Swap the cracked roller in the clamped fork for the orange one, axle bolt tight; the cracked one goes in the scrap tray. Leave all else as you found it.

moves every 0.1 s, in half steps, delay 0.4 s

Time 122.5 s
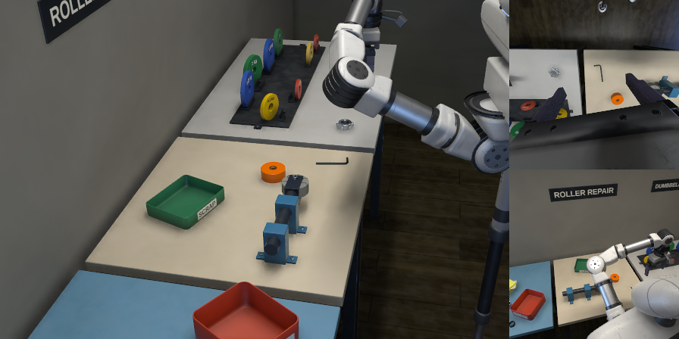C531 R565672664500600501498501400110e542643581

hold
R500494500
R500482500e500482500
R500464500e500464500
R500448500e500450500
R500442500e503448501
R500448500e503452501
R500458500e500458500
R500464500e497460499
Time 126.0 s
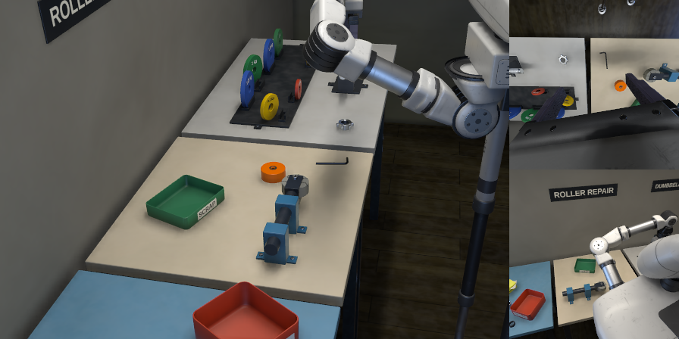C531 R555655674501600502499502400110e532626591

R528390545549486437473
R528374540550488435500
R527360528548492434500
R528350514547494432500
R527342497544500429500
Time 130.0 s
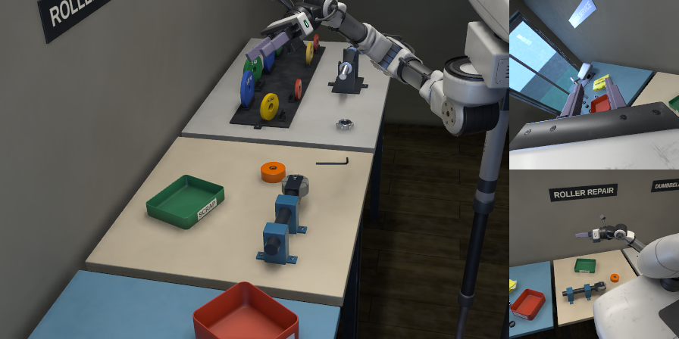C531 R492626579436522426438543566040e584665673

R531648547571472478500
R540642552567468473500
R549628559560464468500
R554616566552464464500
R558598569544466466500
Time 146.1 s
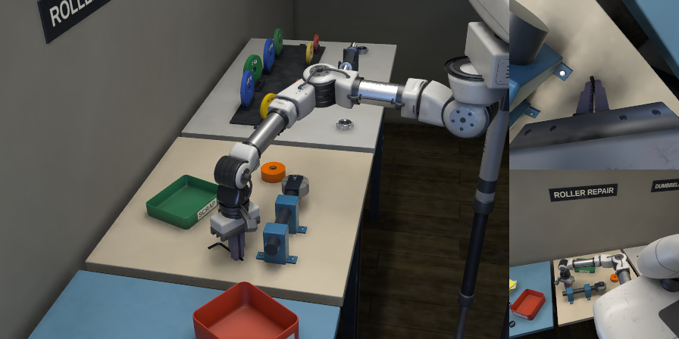C531 R477743557500600500423500436005e532665627

R507450536505548491500
R517452545506560489500
R526456550504568485500
R530460555502572484500
R531460552502572484500
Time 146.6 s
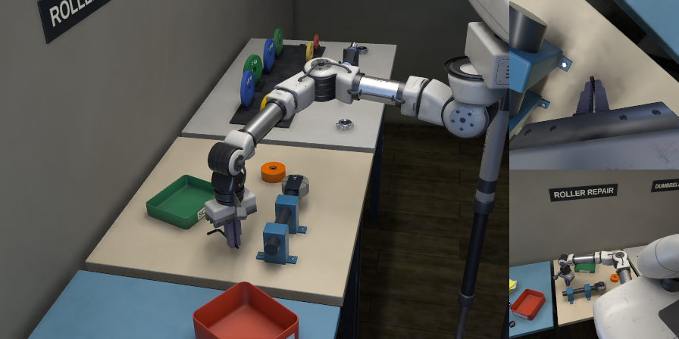C531 R476734560502600501414502450005e532661627

R530458550499572483500
R529458548497572484500
R529460548495574483500
R529462546492572482500
R526466545486568478500
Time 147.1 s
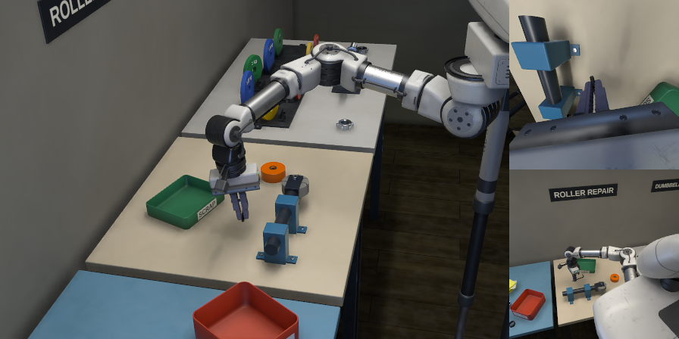C531 R482723573515599499401515507005e537654635

R525470544480566474500
R524474540472562471500
R523478538466558471500
R519482535458554472500
R515484535454552474500
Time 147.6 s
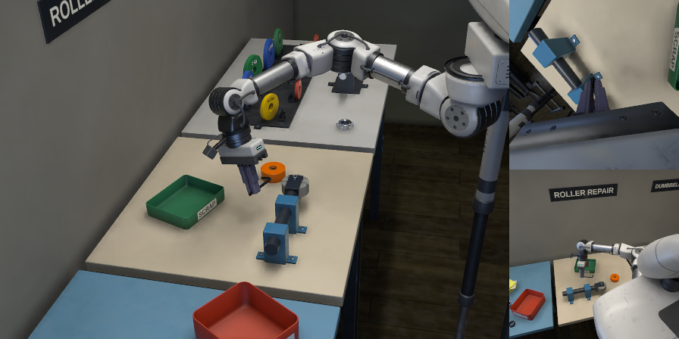C531 R489714584525595479427533560005e547651647

R512486532449550478500
R510486533447550484500
R508484534445548489500
R507484536444548491500
R507484536444548496500
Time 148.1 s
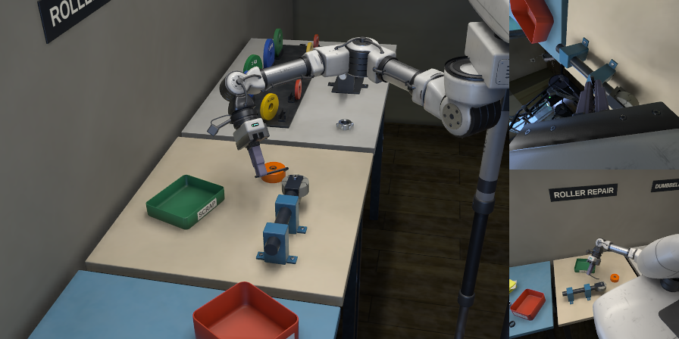C531 R494709593525574438472567568005e562661662

R507486541444548500500
R506492543448546505500
R506502543456542508500e597594489
R504512540466534508500
R506518534475526508500
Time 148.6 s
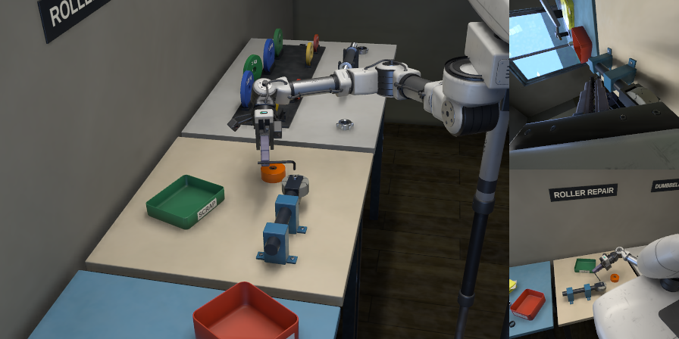C531 R495705601500539408500592539005e585682672

R505518526485516504500
R504514515493510503500
R501508506
hold
hold
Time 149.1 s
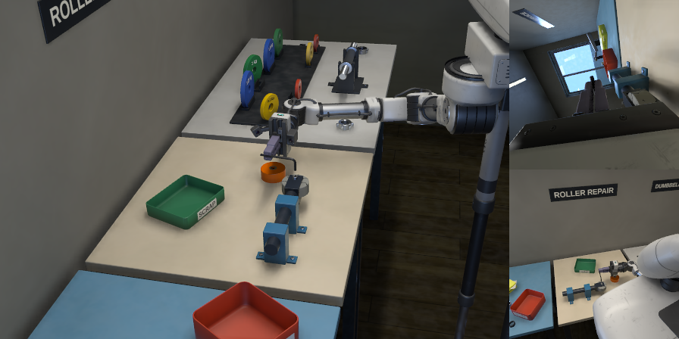C531 R497706612465502406501600502005e607704669

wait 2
R500504500
R497510499497500499500
R497514499
R500512500
R500510500
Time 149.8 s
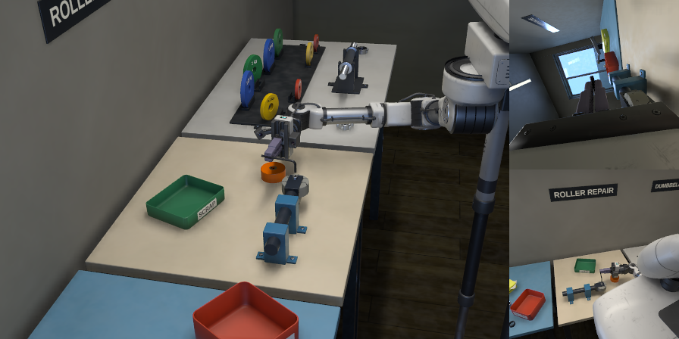C531 R497708613463500407500600500005e610708667

R500508500
R496506502
R494504502500498500500
R495502498503496501500
R497502493
